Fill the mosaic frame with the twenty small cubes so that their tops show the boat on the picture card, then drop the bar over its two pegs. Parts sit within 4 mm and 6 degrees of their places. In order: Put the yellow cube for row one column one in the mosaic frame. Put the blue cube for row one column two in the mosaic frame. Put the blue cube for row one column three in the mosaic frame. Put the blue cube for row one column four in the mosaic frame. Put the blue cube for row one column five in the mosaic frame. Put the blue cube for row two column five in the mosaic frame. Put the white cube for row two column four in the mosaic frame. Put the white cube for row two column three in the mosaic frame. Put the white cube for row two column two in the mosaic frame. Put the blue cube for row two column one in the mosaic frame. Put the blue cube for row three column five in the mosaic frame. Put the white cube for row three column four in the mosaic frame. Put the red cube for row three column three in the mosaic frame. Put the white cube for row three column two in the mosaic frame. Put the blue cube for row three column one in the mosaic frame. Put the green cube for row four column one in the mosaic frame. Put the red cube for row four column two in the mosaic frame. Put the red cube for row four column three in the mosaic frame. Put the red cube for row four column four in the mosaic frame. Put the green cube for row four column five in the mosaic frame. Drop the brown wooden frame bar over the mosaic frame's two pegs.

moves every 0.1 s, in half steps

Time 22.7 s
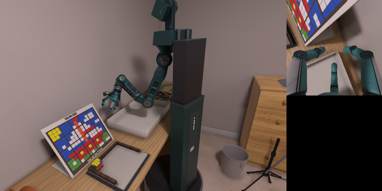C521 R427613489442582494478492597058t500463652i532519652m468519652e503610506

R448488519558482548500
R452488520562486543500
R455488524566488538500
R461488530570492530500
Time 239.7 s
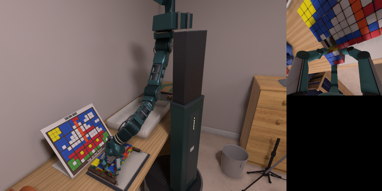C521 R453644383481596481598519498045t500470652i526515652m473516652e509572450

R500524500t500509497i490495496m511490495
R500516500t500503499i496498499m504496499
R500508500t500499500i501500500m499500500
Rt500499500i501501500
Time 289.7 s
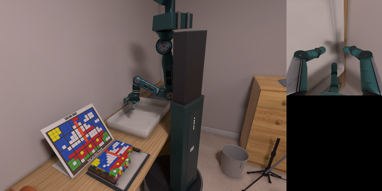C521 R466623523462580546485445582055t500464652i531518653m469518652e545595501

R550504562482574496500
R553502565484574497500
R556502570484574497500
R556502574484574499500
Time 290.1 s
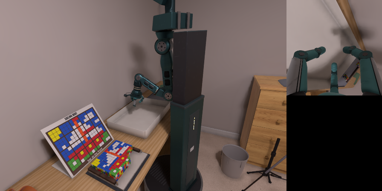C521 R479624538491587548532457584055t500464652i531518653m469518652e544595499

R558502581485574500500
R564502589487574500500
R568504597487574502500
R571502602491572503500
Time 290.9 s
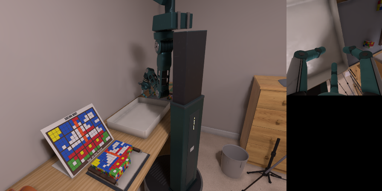C521 R511625578523595520595474516055t500464652i531518653m469518652e532595513

R586502594501558504500
R591502592501556504500
R596500587501554504500
R601502580501552504500
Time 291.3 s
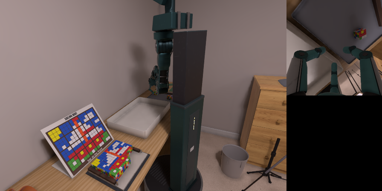C521 R528626595524597509595478479055t500464652i531518653m469518652e535592528

R604508575503552503500
R606518569503552503500
R607526561501550503500
R596534549501542503500
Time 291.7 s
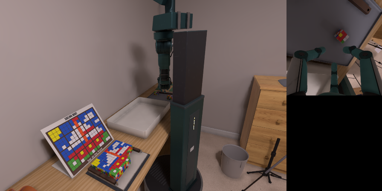C521 R554629612522598498578481440055t500464652i531518653m469518652e543587540

R576540537502532501500
R548544521503520499500
R522544509503510499500
R506530502
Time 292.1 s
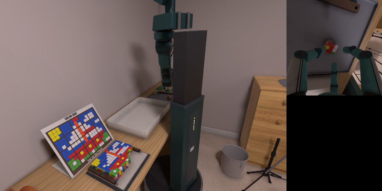C521 R566638617520598495566483427055t500464652i531518653m469518652e547584544

hold
hold
hold
hold
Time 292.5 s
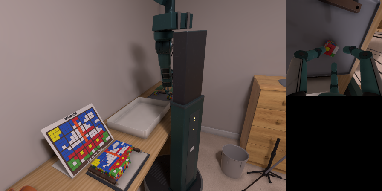C521 R566640617520598495566483427055t500464652i531518653m469518652e547584543

R499526502
R497548503500502500500
R497546501
R500532500t500502500i497498500m502499500
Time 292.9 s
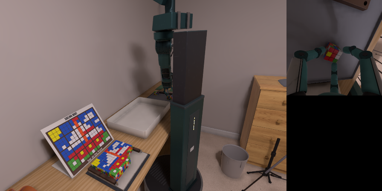C521 R566648617520598495565482426055t500464652i531518653m469518652e547584544

R500518500t500504500i495497500m504498500
R500510500t500504500
Rt500504500i496498500m504498500
Rt500502500i496498499
Rt500506498i490494496m509495497
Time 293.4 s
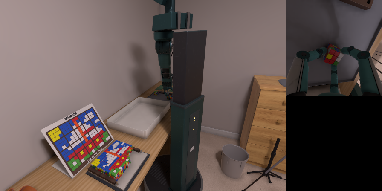C521 R566650617520598495565483426048t500468652i528516653m471517652e547584544

Rt500511496i484491493m515491494
R498496499t500512496i483490493m517490493
R496478499500498500500
R490454497500494500500
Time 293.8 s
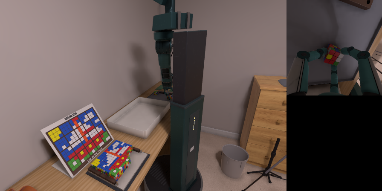C521 R565648617520598495566483427044t500470652i526515652m472516652e547584544

R466440487501484498500
R436434476499472497500
R409432463499458496500
R392436451499446496500
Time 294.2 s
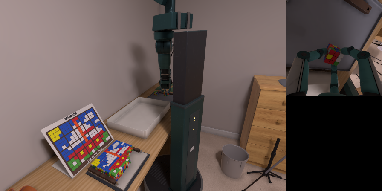C521 R553634612523597500579482441044t500470652i526515652m472516652e542588538

R385442441499440496500
R389450433501440496500
R393470428501438496500
R394490423503436497500
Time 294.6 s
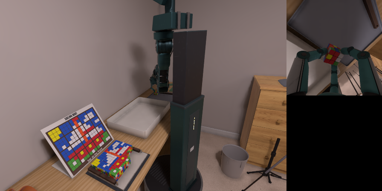C521 R529624599524596513596479482044t500470652i526515652m472516652e534592528

R400498418505434497500
R404500413506432500500
R407500410510430503500
R409498408511428506500
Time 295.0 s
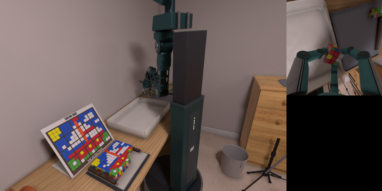C521 R507623581515595529593477529044t500470652i526515652m472516652e532595513

R416498408513426506500
R421498412516426509500
R426498414517426512500i484492493
R432498418519426514500i484492494
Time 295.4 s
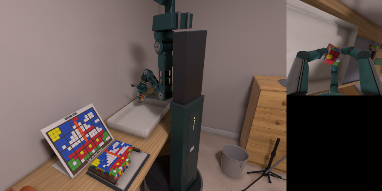C521 R490622562490590542566474571044t500470652i526515652m472516652e537595499

R438496424519424514500
R443496429519426514500
R448498433521426513500i484492494
R453498437524426512500i484492494
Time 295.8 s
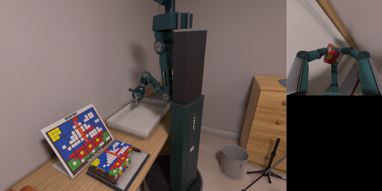C521 R476621546458581541522466591044t500470652i526515652m472516652e544594493

R457496438524428510500i484492494
R460496441527430508500i484492494
R465498445529428507500i484493494m517491493
R469498446530430505500i484493494m517491493
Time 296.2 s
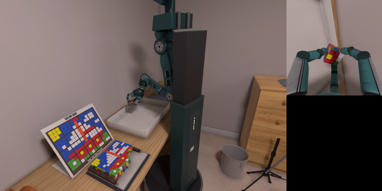C521 R466621533434571527476447581044t500470652i526515652m472516652e548594493

R470498449532430504500i484493494m517491493
R472498449534432505500i484493494m517491493
R474498450537434503500i484493494m517491493
R476498450537434501500i484493494m517491493
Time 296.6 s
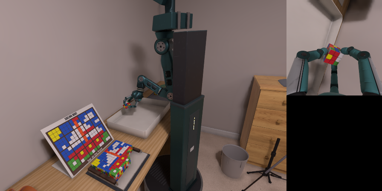C521 R460620521424564507445429544044t500470652i526515652m472516652e549594496

R478498451538434499500i484493494m517491493
R480498452540434500500i484493494m517491493
R482498452540434500500i484493494m517491493
R482500450540436500500i484493494m517491493
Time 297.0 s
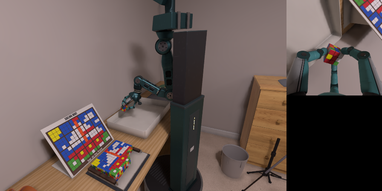C521 R455620509425565488436424490044t500470652i526515652m472516652e546595500

R483500447540436500500i484493494m517491493
R486498445542436499500i484493494m517491493
R486498443540436498500i484493494m517491493
R486500439539434497500i484493494m517491493
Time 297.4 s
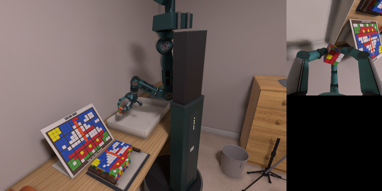C521 R452620497435572475453436439044t500470652i526515652m472516652e541595503

R487502435539434497500i484493494m517491493
R490502432537434495500i484493494m517491493
R492500424536432492500i484493494m517492493
R495500417534432492500i484493494m517492493
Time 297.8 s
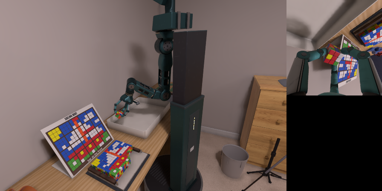C521 R450620482453582468490460409044t500470652i526515652m472516652e532595502

R500502406532432491500i484493494m517492493
R503504396529432488500i484494494m517492493
R511504386526432485500i484494494m517492493
R519504380524434483500i484494494m517492493
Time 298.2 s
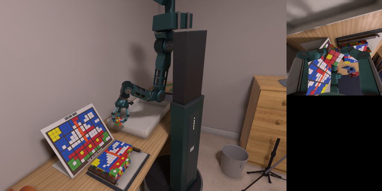C521 R452621459477593470536480409044t500470652i526515652m473516652e520593493

R528504377522442482500i484494494m517492493
R536504379519448481500i484494494m517492493
R546506382517454480500i484494494m517492493
R553510385517458480500i484494494m517492493
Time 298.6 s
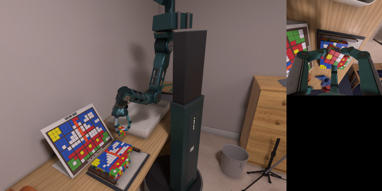C521 R460623433502598482568486428044t500470652i526515652m473516652e512588477

R560516389516462482500i484494494m517492493
R565524395514466481500i484494494m517492493
R561530412513472485500i484494494m517492493
R552532435512480489500i484494494m517492493
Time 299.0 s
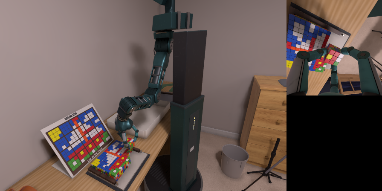C521 R474628411517598497582484446044t500470652i526515652m473516652e510579460

R534536460506488494500i484494494m517492493
R516534482501494496500i484494494m517492493
R506520495i484494494m517492493
Ri483494494m517492493
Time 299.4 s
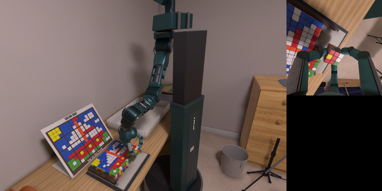C521 R479635405521598502585482450044t500470652i526515652m473516652e511576455

R500500500i483494494m517492493
Ri483494494m517492493
Ri484494494m517492493
Ri483494494m517492493
Ri483494494m517492493
Ri483494494m517492493
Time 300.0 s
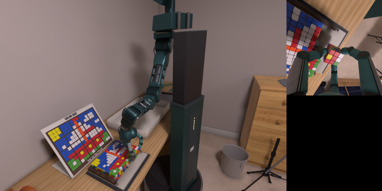C521 R479635405521598501585482450044t500470652i526515652m473516652e511576455

Ri483495494m517492493
R501504503i483495494m517492493
R503508505500498500500i483495494m517492493
R503518505i483495494m517492493
R501530503i483495494m517492493
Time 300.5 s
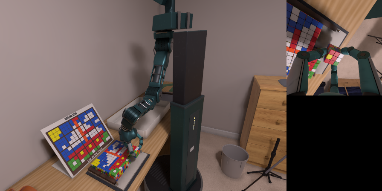C521 R479637406521598501585482451044t500470652i526515652m473516652e511577455

R499538497i483495494m517492493
R496538492i483495494m517492493
R495532494i483495494m517492493
R497524497t500508497i487496496m513494495
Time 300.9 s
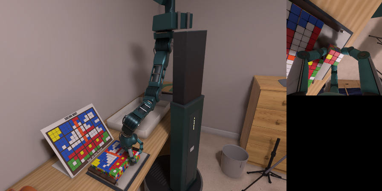C521 R479645405521598502585482451044t500470652i526515652m473516652e511575454

R500516500t500503499i496499499m505498499
R500508500t500499500i501500500m499500500
Rt500499500
R500496500t500498500i501501500m499501500
